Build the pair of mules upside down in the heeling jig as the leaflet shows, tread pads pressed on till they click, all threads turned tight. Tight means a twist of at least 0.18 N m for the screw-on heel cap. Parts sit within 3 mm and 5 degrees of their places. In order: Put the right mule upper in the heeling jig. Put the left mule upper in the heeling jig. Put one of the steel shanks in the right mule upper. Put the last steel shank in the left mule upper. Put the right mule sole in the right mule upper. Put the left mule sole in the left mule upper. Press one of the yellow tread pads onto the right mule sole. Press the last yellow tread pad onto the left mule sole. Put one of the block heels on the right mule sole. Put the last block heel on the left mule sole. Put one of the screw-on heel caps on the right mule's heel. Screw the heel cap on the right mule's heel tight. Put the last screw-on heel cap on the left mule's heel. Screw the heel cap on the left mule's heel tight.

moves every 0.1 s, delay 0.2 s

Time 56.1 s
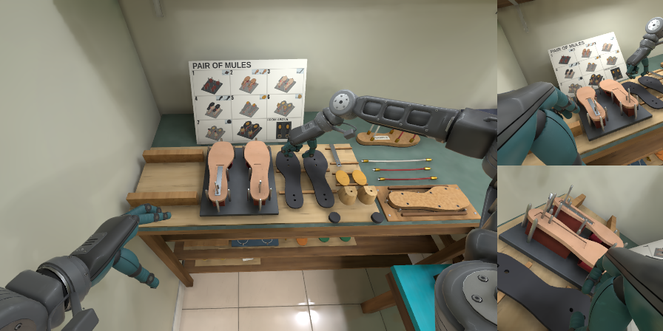C551 R544642377497600497400497500016t517525607i517569608m506543574r490540566e620571314 L459605287537591517502518402096t515512623i521394624m504394625r487393622e436634196 E454550

R549507519501500500500e505502496
R548508518501500500500
R545508517
R538509514501500499500
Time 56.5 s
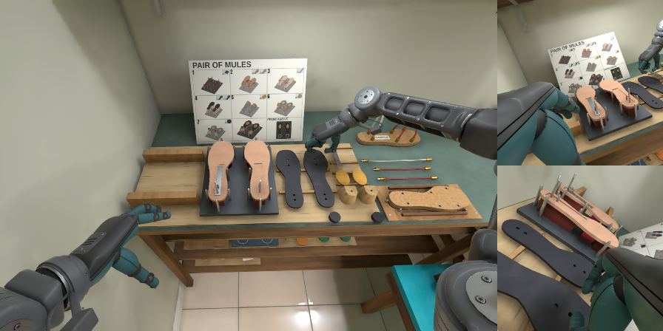C551 R565645385496600499400496499016t517525607i517569608m506543574r490540566e622570311 L459605287537591517502518402096t515512623i521394624m504394625r487393622e436634196 E454550

R530509512
R520511507
R510512504
R503508501
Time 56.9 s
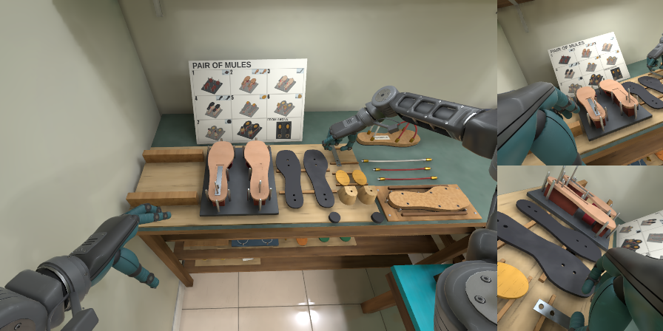C551 R580649390497600500400497499016t517525607i517569608m506543574r490540566e621572312 L459605287537591517502518402096t515512623i521394624m504394625r487393622e436634196 E454550

hold
hold
hold
R500504500501499500500
R500508499501498501500
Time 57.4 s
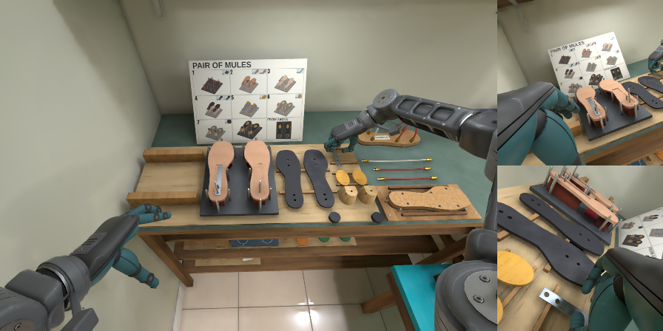C551 R581651391497600500400497499016t517525607i517569608m506543574r490540566e620573313 L459605287537591517502518402096t515512623i521394624m504394625r487393622e436634196 E454550

R500510499
R500509500
R500507500
R500506500
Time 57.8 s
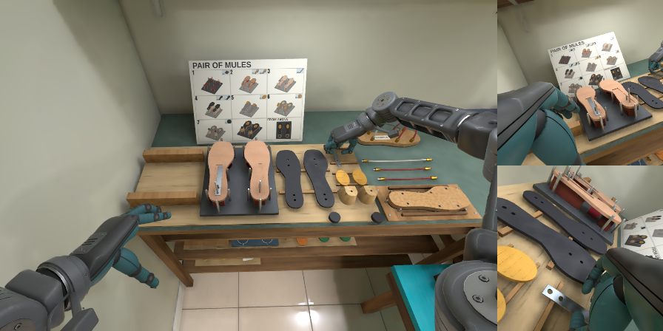C551 R581654391496600500400496497016t517525607i517569608m506543574r490540566e619573314 L459605287537591517502518402096t515512623i521394624m504394625r487393622e436634196 E454550

R500505500
R500503500
R500501500
hold
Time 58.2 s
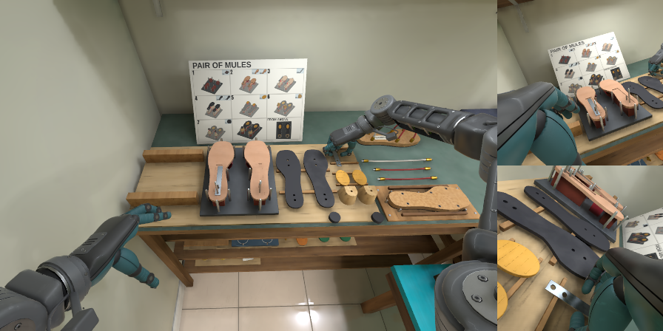C551 R581657391496600500400496497016t517525607i517569608m506543574r490540566e619574315 L459605287537591517502518402096t515512623i521394624m504394625r487393622e436634196 E454550

hold
Rt500505499i500495500
hold
hold
Rt500502500i500495500
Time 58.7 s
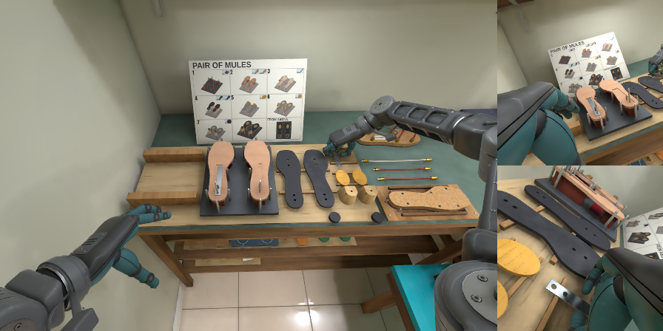C551 R581657391496600500400496497012t517527607i517566608m506543574r490540566e619574315 L459605287537591517502518402096t515512623i521394624m504394625r487393622e436634196 E454550

Ri501495500
Rt500501500i500495500
Rt500503500i500495500
Rt500504500i500495500
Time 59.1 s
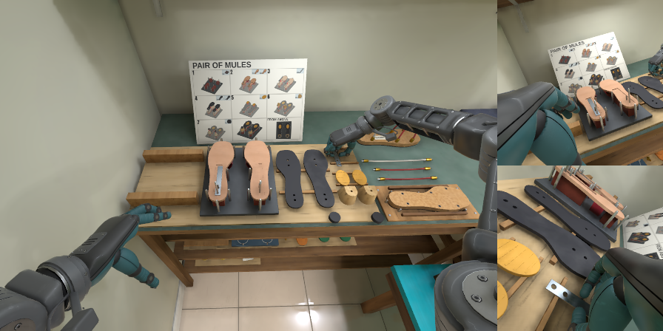C551 R581657391496600500400496497006t517531606i518561608m506543574r490540566e619574315 L459605287537591517502518402096t515512623i521394624m504394625r487393622e436634196 E454550

Rt500504500i501495500
Rt500501499i500498498
Rt501503497i501496496m500500497r500500497
hold
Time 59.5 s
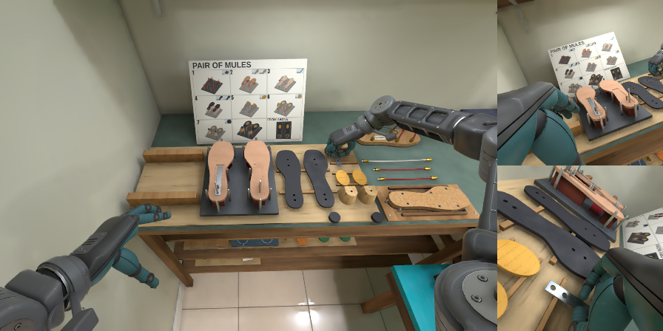C551 R581657391496600501400496497004t517532607i518559609m506543574r490540566e619574315 L459605287537591517502518402096t515512623i521394624m504394625r487393622e436634196 E454550

R500499500t500505498i501494498m500500497r500500497
R500496500t500504498m500500497r500500497
R500493500
R500490500i501494497m500500497r500500497
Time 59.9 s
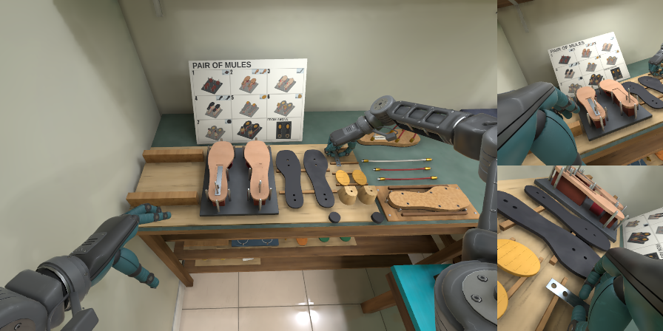C551 R581657391496600500400496497003t518533607i518559608m506543571r490540563e619574315 L459605287537591517502518402096t515512623i521394624m504394625r487393622e436634196 E454550

R500492500
R500496500m500500497r500501498
hold
hold
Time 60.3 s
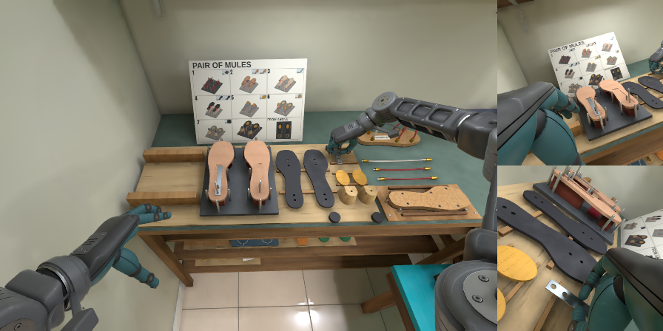C551 R581654391496600501400496497003t518532607i518559609m506543568r490540560e620573314 L459605287537591517502518402096t515512623i521394624m504394625r487393622e436634196 E454550

R496494499m500501498r500501499
R491489496
R483487491
R475487487
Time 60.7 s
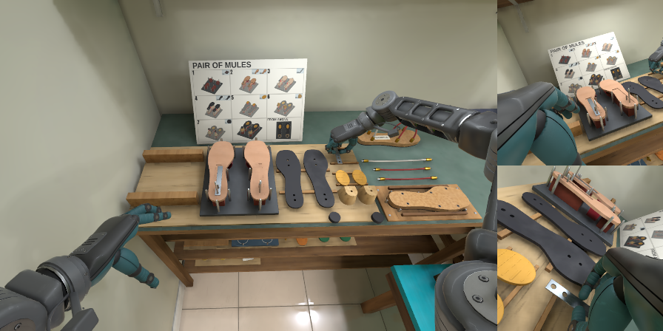C551 R580652390496600501400496497004t518532607i518559609m506544565r490542558e620573314 L459605287537591517502518402096t515512623i521394624m504394625r487393622e436634196 E454550

R466484482
R459482479
R455482477
R454483476
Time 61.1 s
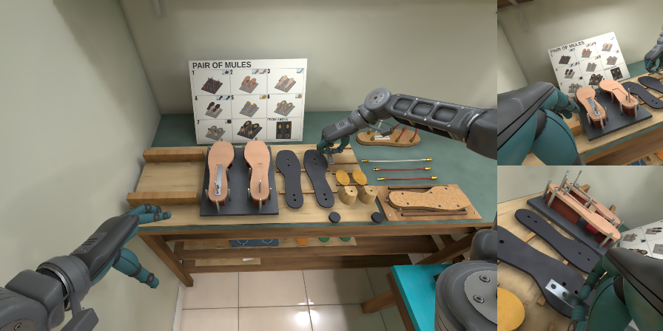C551 R568646384497600501400497497004t518532607i518559609m506544564r490542558e623570310 L459605287537591517502518402096t515512623i521394624m504394625r487393622e436634196 E454550

R455483476
R455483476
R454483476
R454483476
